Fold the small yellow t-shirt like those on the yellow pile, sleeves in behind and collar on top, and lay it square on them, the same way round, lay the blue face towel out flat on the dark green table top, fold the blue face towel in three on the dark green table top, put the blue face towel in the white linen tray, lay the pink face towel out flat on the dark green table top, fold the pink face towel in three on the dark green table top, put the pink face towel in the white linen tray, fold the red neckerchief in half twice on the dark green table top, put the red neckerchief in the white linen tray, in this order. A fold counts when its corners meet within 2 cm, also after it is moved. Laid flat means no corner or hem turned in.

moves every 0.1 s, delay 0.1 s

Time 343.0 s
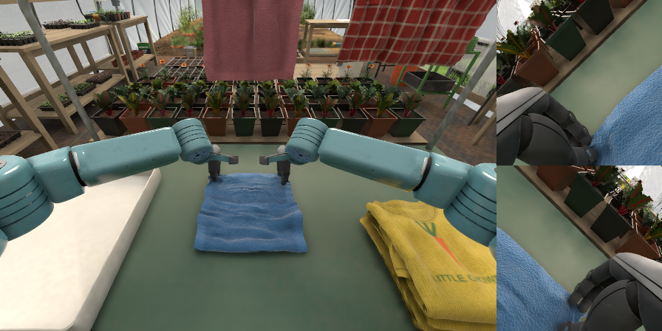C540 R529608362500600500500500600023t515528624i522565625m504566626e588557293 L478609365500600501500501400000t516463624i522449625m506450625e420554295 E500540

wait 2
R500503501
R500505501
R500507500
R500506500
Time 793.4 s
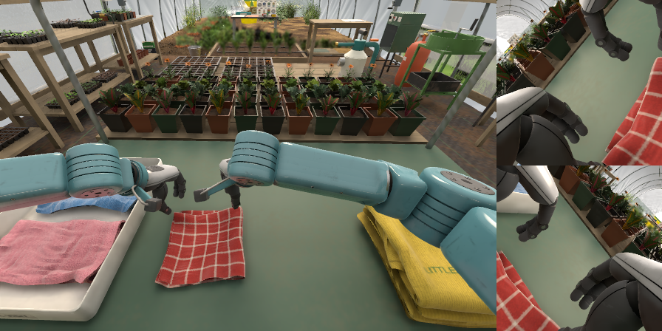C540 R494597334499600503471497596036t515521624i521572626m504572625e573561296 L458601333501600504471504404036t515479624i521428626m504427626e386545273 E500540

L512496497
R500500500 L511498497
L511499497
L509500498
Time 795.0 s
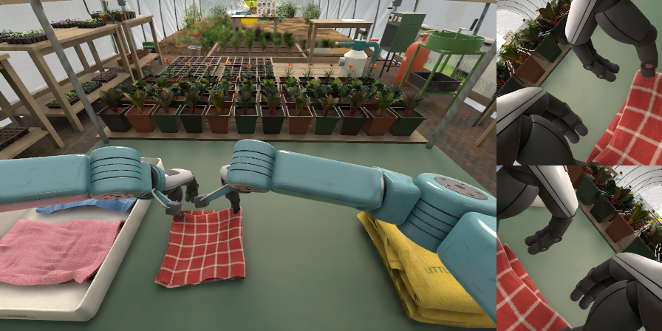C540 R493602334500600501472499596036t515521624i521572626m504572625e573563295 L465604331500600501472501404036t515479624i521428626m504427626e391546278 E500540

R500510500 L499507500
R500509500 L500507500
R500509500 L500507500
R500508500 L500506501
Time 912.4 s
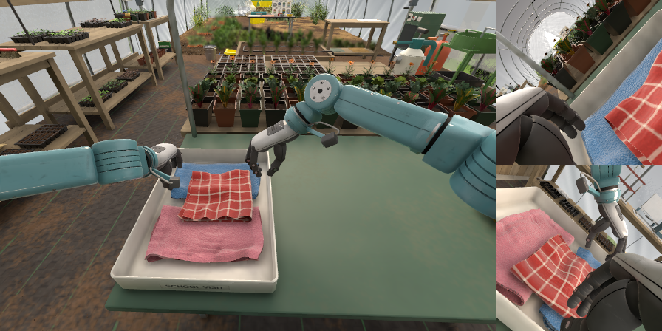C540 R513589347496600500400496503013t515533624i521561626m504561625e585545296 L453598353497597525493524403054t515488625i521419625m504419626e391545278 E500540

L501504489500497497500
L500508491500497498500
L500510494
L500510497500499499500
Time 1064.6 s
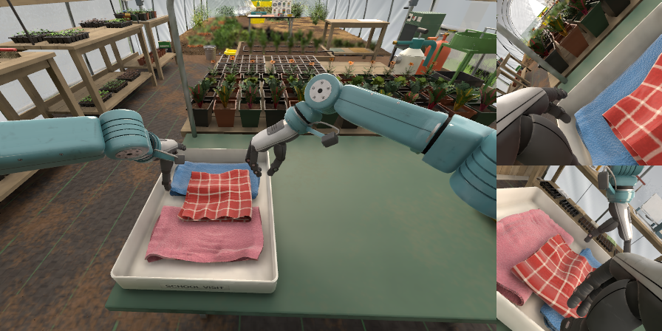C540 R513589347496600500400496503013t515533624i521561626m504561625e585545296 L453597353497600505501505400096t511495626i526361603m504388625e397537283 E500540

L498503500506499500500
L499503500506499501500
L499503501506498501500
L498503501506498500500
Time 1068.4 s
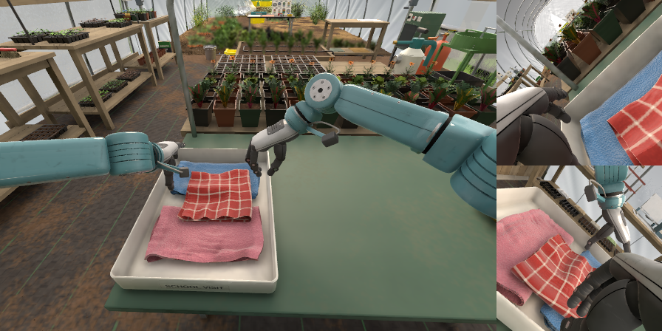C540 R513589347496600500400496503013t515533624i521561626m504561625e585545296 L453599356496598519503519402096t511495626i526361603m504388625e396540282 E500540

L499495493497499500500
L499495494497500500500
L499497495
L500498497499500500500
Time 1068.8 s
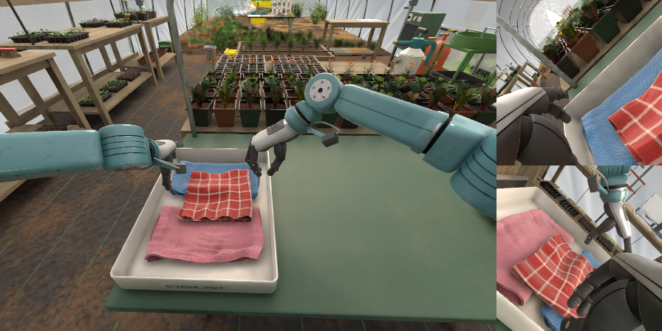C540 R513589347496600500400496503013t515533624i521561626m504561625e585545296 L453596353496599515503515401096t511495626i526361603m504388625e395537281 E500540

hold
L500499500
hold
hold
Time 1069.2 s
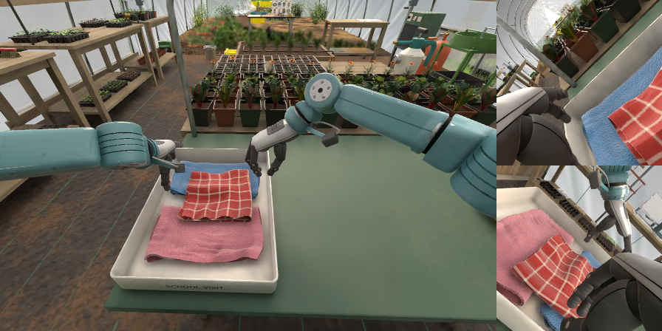C540 R513589347496600500400496503013t515533624i521561626m504561625e585545296 L452596353496599514503515401096t511495626i526361603m504388625e395537281 E500540

L500500502
L499500505
L499501508501500500500
L498501509
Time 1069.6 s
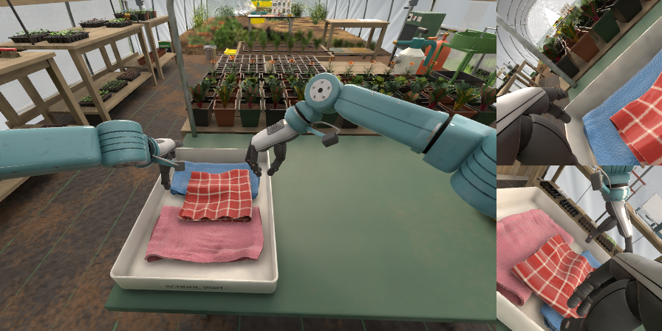C540 R513589347496600500400496503013t515533624i521561626m504561625e585545296 L452596354496599515503515401096t511495626i526361603m504388625e395537281 E500540

L498502510502499500500
L498503510
L499505509
L499507507
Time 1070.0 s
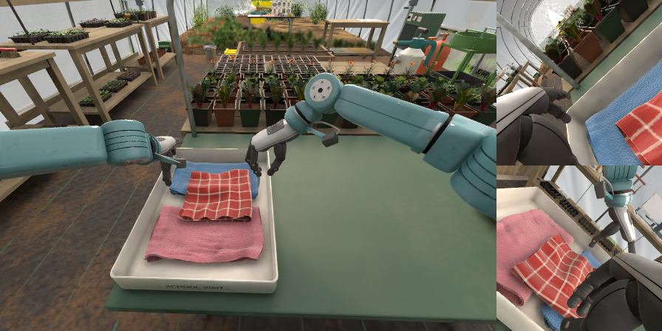C540 R513589347496600500400496503013t515533624i521561626m504561625e585545296 L451597358496599517504517401096t511495626i526361603m504388625e396538282 E500540

L499508504
L500508501
L500507500
L500506500
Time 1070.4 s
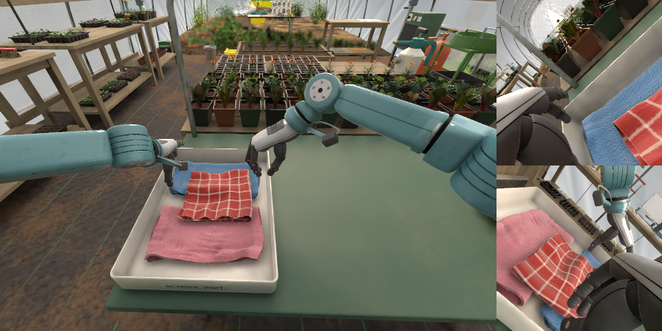C540 R513589347496600500400496503013t515533624i521561626m504561625e585545296 L451600360496599517504517401096t511495626i526361603m504388625e397540283 E500540

hold
hold
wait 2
L500501500
L500502500
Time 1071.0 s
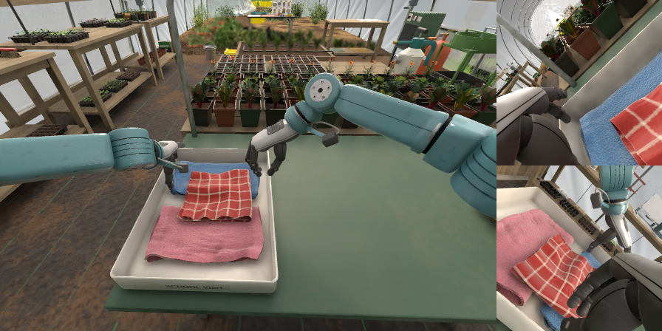C540 R513589347496600500400496503013t515533624i521561626m504561625e585545296 L451601360496599517504517401096t511495626i526361603m504388625e397541283 E500540

L500503500
L500503500
L500504499
L500504499500501500500
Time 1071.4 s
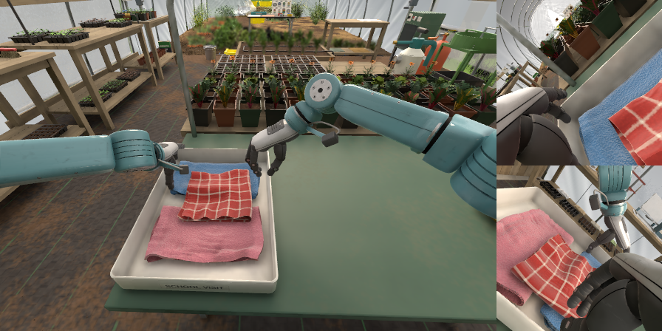C540 R513589347496600500400496503013t515533624i521561626m504561625e585545296 L451602360496598517504517402096t511495626i526361603m504388625e397541283 E500540

L500504500
L500504500
L500504500501500500500
L500504500
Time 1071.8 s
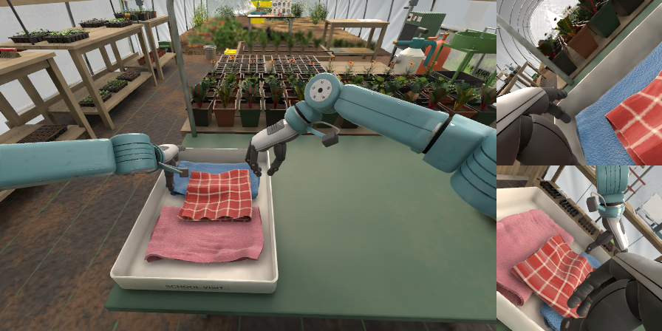C540 R513589347496600500400496503013t515533624i521561626m504561625e585545296 L451604360496598517503517401096t511495626i526361603m504388625e397542283 E500540

L500503500
L500502500
L500502500
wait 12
L500498500
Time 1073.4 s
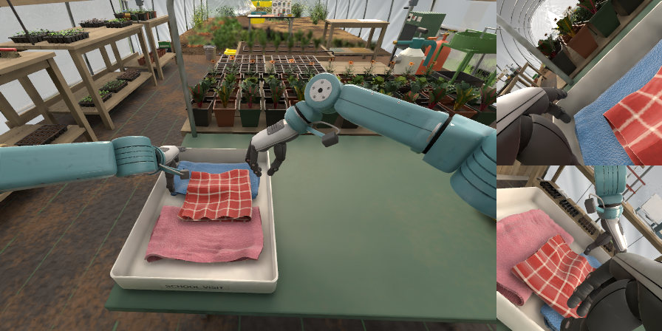C540 R513589347496600500400496503013t515533624i521561626m504561625e585545296 L451605360496598517503518402096t511495626i526361603m504388625e397543283 E500540

L500494500e500493500
L500488499499500500500
L500484499498500500500
L500483499497500499500
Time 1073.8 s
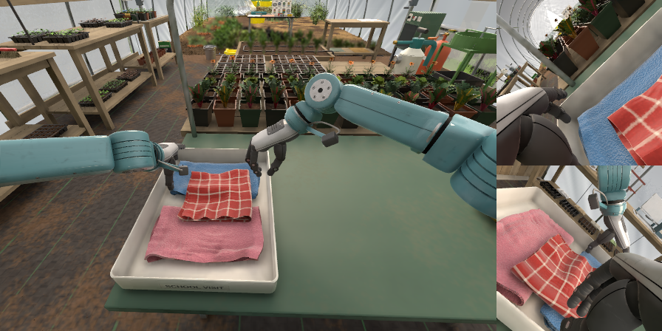C540 R513589347496600500400496503013t515533624i521561626m504561625e585545296 L451601359496599516503516401096t511495626i526361603m504388625e397541283 E500540

L501484498
L501483498498500500500
L501483497498500500500
L501484497498500500500
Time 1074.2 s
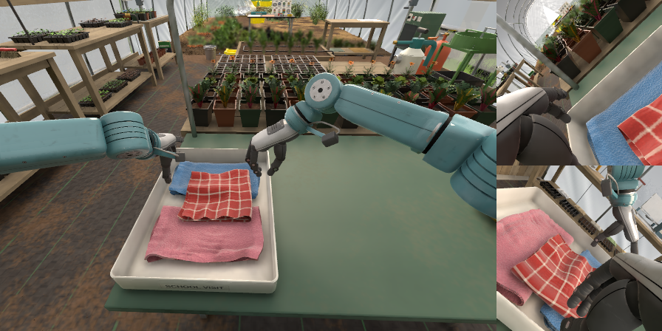C540 R513589347496600500400496503013t515533624i521561626m504561625e585545296 L452594358497599513503513401096t511495626i526361603m504388625e397537283 E500540

L501487497498499500500
L501490498
L501492499499500500500
hold
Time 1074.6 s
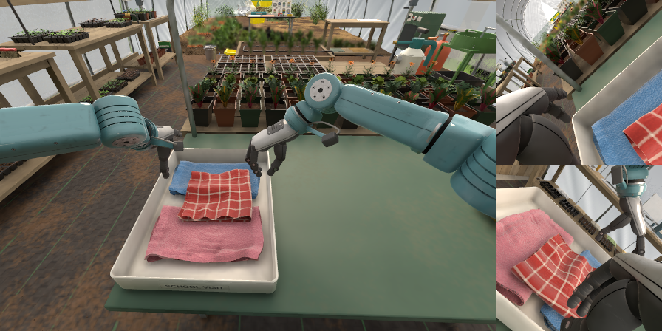C540 R513589347496600500400496503013t515533624i521561626m504561625e585545296 L452589357497599511504511401096t511495626i526361603m504388625e397534282 E500540

hold
hold
R499500500500504500500
R499500500500508501500
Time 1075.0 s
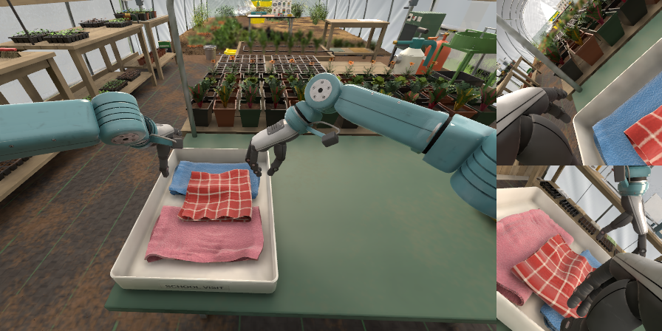C540 R513589347496600500400496504013t515533624i521561626m504561625e585545296 L452588357497599510504510401096t511495626i526361603m504388625e397534282 E500540

R499500500501512502500 L500500500
R498501499501515502500
R498500499501516502500
R498500499501516502500
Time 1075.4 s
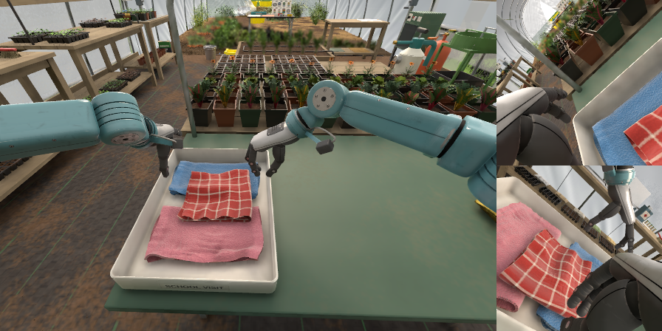C540 R513589347494600502403494523013t515533624i521561626m504561625e590544294 L452588357497599510504510401096t511495626i526361603m504388625e397534282 E500540

R498501499501516503500
R498501498501516503500e511490495
R498501498501516502500
R498501498501516502500
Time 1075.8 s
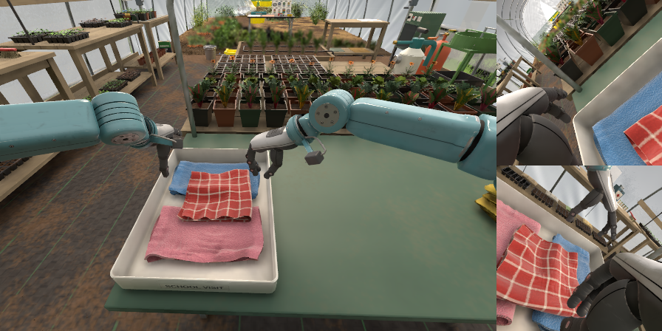C540 R512589347491599505411490545013t515533624i521561626m504561625e595542292 L452588357497599510504510401096t511495626i526361603m504388625e397534282 E500540

R498501498501516502500
R498501498501516503500
R498501498502516503500
R498502497503517502500
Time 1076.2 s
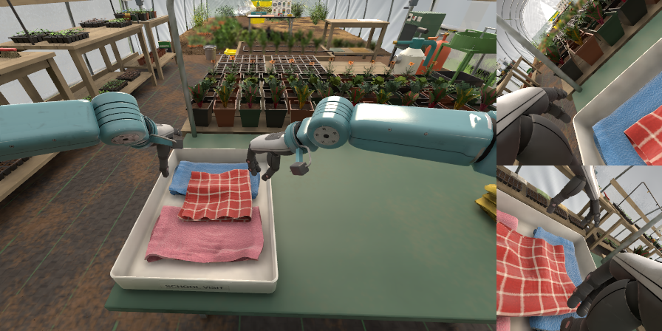C540 R511590346489599509425486564013t515533624i521561626m504561625e597538291 L452588357497599510504510401096t511495626i526361603m504388625e397534282 E500540

R498502497503517501500
R498503497503516502500
R498504498504516502500
R499504498504516501500e494506503
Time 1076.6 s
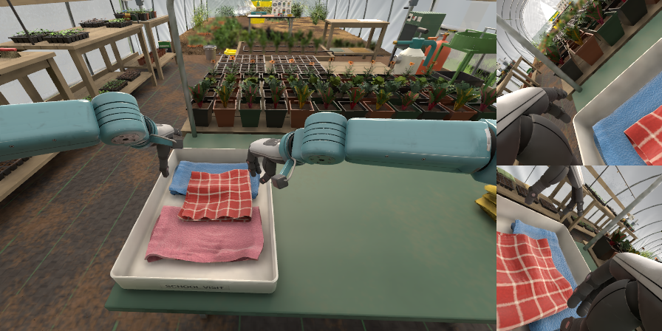C540 R510591345490598517443481580013t515533624i521561626m504561625e597539291 L452588357497599510504510401096t511495626i526361603m504388625e397534282 E500540

R498504497504516501500e492505504
R498505496503516502500e489507505
R498505497503516502500
R498505497504516502500
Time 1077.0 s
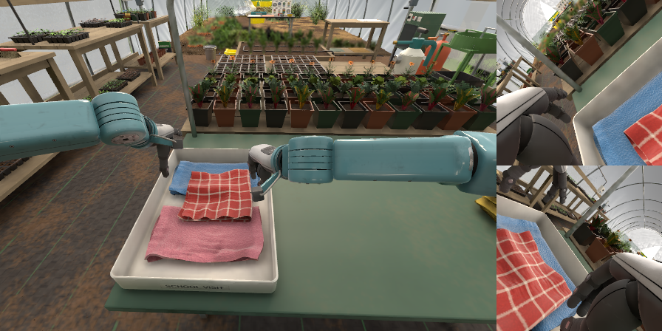C540 R509593344493597524464475590013t515533624i521561626m504561625e594542292 L452588357497599510504510401096t511495626i526361603m504388625e397534282 E500540

R497506496504516501500
R497506496504516501500
R498506497503515501500
R499505497503513501500
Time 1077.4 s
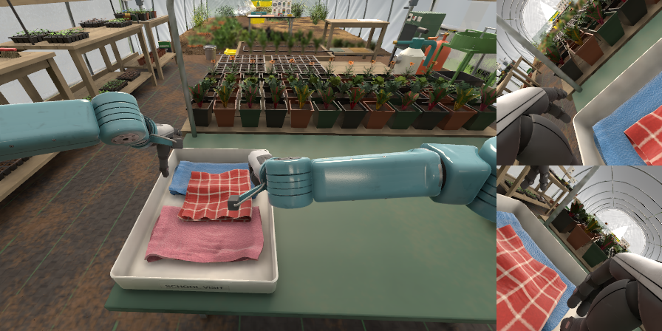C540 R509595343497595531486469594013t515533624i521561626m504561625e587546295 L452588357497599510504510401096t511495626i526361603m504388625e397534282 E500540

R499504497503510501500
R499503498502507501500
R500502499501504500500
hold
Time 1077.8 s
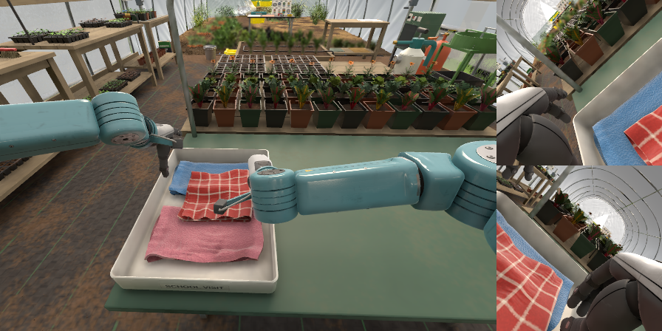C540 R508596342500594534499466594013t515533624i521561626m504561625e582550296 L452588357497599510504510401096t511495626i526361603m504388625e397534282 E500540

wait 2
Ri499508500m500509500
Ri499513501m500511501
Ri499517502m500517504
Ri500517501m501517503
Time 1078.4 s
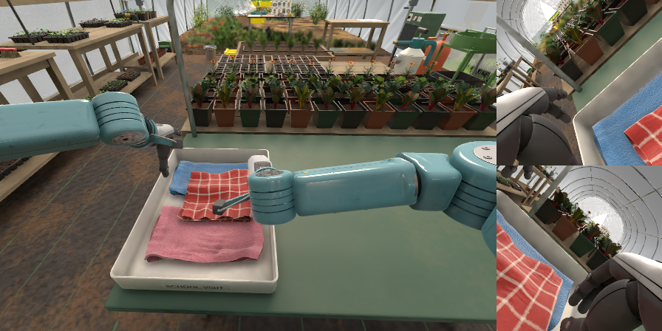C540 R508597342500594534500466594020t515533624i520567626m504568625e581550296 L452588357497599510504510401096t511495626i526361603m504388625e397534282 E500540

Ri500517500m501517502
Ri501517499m500517501
Ri501515498m500517500
Ri501511498m500517498
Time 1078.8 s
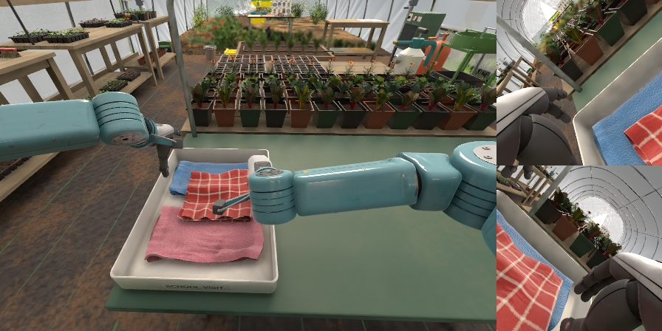C540 R508597342500594534500466594041t515532624i520589627m505589629e581550296 L452588357497599510504510401096t511495626i526361603m504388625e397534282 E500540

Rm500518497
Rm500517496
Rm500517495
Rm500517493
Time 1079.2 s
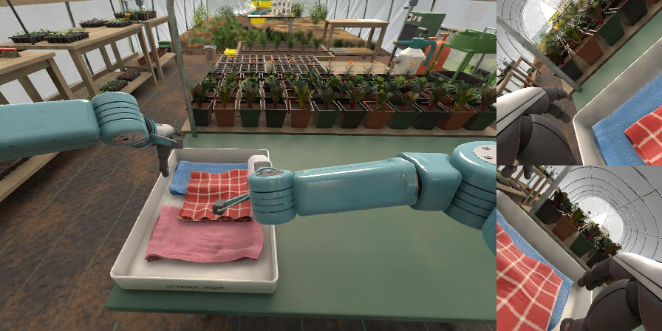C540 R508597342500594534500466594058t515532624i521600625m505611626e581550296 L452588357497599510504510401096t511495626i526361603m504388625e397534282 E500540

R500501500m500517492
R499503500500501500500m500516491
R499506500m500512493e497500501
R499509500502502500500m500508495
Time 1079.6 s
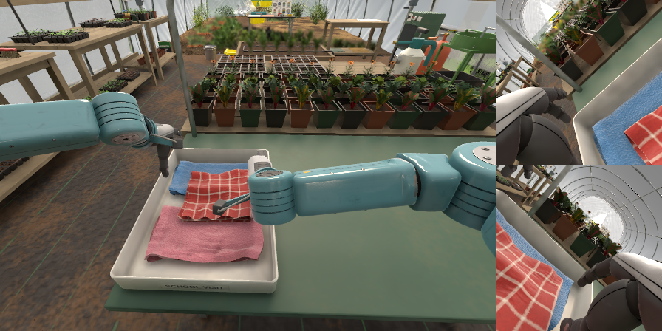C540 R508597342500594534500466594069t515532624i521600625m504632617e581550296 L452588357497599510504510401096t511495626i526361603m504388625e397534282 E500540

R499511500m500505497
R499512499502502501500m500504498
R500511500
R500512500
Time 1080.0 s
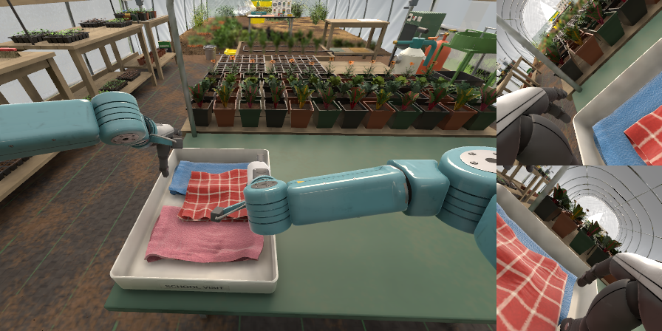C540 R508601342501593537503463593073t515533624i521600625m504642612e579553296 L452588357497599510504510401096t511495626i526361603m504388625e397534282 E500540

R500511501
R500508500
R500505500
R500503501
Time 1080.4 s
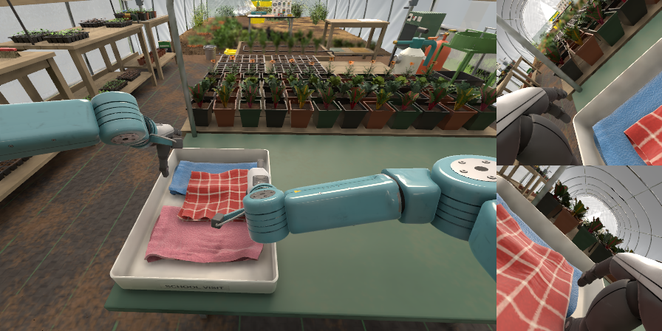C540 R508606342501593537503463593074t515533624i521600625m504643611e579555296 L452588357497599510504510401096t511495626i526361603m504388625e397534282 E500540

hold
hold
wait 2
R500499501
R501499503
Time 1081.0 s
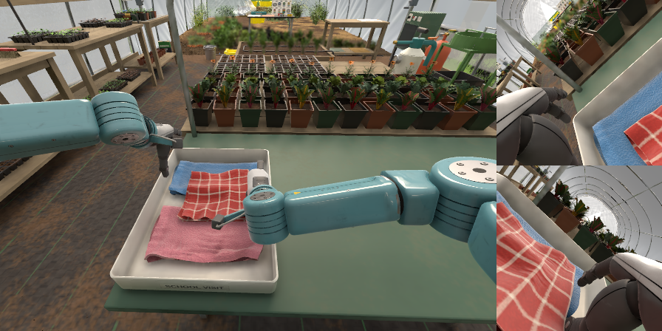C540 R508606342501593537503463593074t515533624i521600625m504643611e579556296 L452588357497599510504510401096t511495626i526361603m504388625e397534282 E500540

R501500504500500499500
R500500504
R500500503
R500499503501500500500
